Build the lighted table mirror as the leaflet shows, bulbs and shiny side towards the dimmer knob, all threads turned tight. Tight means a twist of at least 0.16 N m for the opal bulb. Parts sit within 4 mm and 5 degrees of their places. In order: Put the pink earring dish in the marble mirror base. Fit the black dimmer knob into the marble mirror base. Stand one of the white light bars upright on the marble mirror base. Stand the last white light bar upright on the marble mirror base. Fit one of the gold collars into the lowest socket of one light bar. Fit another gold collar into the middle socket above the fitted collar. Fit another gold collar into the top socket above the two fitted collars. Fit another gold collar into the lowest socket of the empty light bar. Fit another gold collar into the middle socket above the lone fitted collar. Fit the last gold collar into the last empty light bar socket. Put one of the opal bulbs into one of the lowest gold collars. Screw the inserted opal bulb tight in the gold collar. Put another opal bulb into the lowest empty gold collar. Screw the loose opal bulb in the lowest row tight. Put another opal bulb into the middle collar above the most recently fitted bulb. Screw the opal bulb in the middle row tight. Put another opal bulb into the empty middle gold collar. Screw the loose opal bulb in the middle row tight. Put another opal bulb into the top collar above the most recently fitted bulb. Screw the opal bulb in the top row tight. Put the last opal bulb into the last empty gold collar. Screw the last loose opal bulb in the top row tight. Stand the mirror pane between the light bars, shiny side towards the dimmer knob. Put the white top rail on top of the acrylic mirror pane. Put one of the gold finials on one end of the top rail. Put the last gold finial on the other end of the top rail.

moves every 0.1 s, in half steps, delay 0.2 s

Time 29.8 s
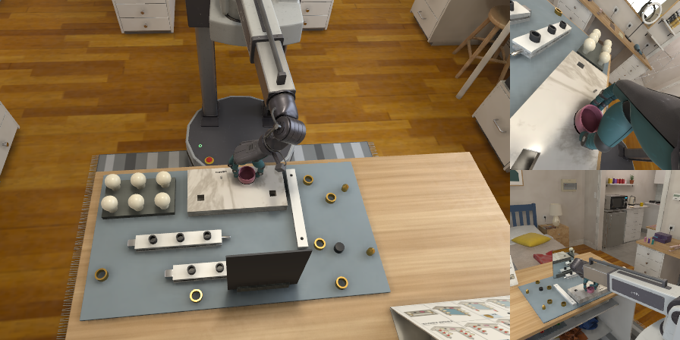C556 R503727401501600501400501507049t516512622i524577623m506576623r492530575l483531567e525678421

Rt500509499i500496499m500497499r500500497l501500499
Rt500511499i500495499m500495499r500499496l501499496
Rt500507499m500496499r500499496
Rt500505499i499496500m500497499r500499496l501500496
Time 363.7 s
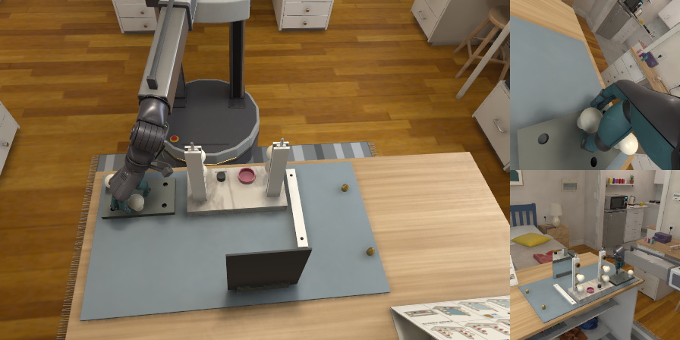C556 R423726372500600507430506429051t515512622i523576623m506580623r492532579l482532570e441677412

Rt500504500i500496500m500494500
Rt500504500i500496500m500494500
Rt500499500i500501500m500494500
Rt500501500i500501500m500499500
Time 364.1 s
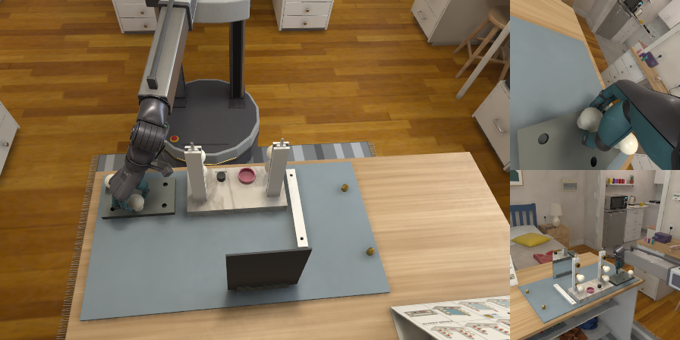C556 R423726372500600507430506429041t515516622i524572623m506572623r492532579l482532570e441677412

Rt501511498i500496499m500496498r500499498l500500499
Rt501520496i499491499m500493497r500499496l501499496
Rt501514497i499494499m500494498l502499496
Rt501515497i499494499m500493498r500499496l502499496
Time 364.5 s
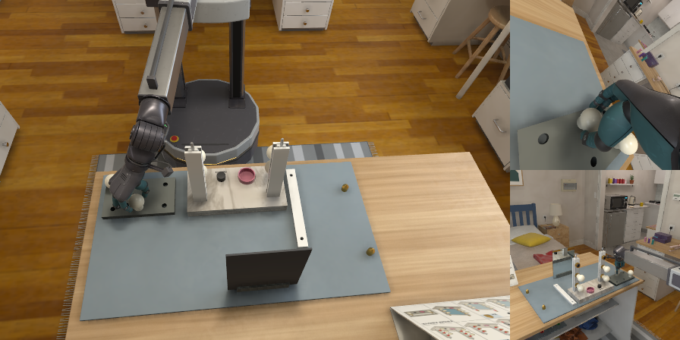C556 R423726372500600507430506429039t515517622i524571623m506571623r492531578l482532570e441677412

R500500497t501516497i499493499m500492498r500499496l501499496
R500482497t501518496i499491499m500490497r500499496l501499496
R500460500499500501500t501519496r500499496l501499496
R500448506489502503500r500499496l501500497
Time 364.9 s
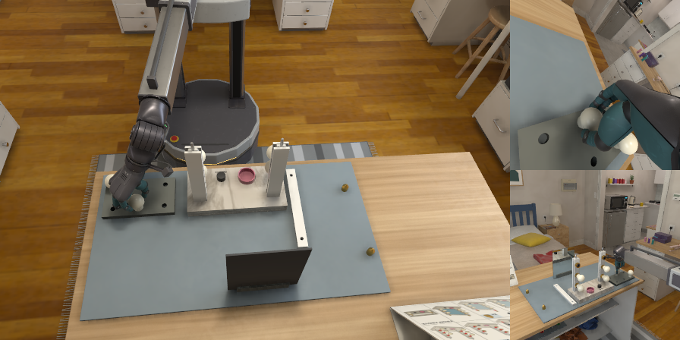C556 R424725372501600508430506429037t515518622i523570623m506570623r492530573l483531564e441675411

R502446513478504506500t501520495r500499496l501500497
R503456520468506508500i499491498m500490497r500499496l500500498
R508470524463506509500t501522495i499490498m500489497r500499496
R511476527462502511500t501524493i499489497m500488496r500500496l500501499
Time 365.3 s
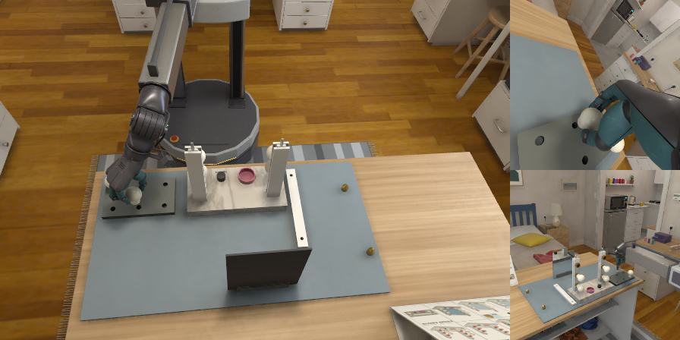C556 R424713374497600496429495430037t515518622i523570623m506570623r492529569l484530559e443668421

R515474528461498512500i499489498l500501499
R519472532461492515500r500500497l500501499
R525470535464488518500m499488496r500500497
R535468539467482523500
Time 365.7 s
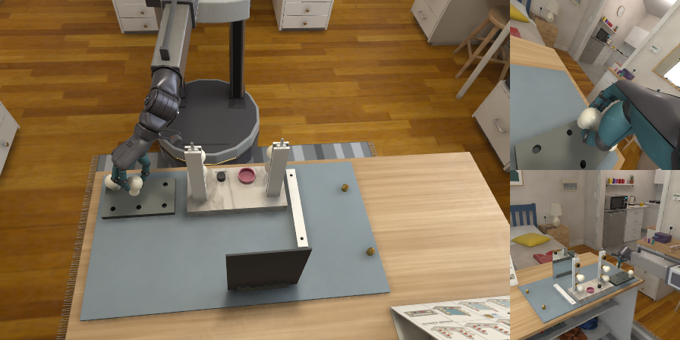C556 R426706379489594467430469435036t515518622i524569623m507570623r492529566l483531557e449672439

R543468538470476532500
R552466541476470543500
R562468542480466553500
R566472541483464558500
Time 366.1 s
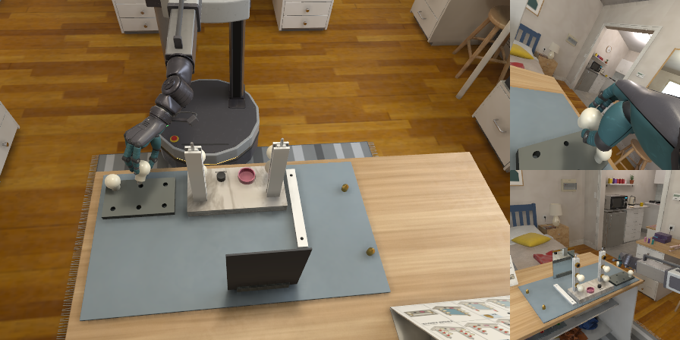C556 R434698388478580443450441437036t515518622i524569623m506570623r492528564l483531556e456676458

R569474538486464561500
R567476534487466563500
R566478532490466562500
R563482532492468561500
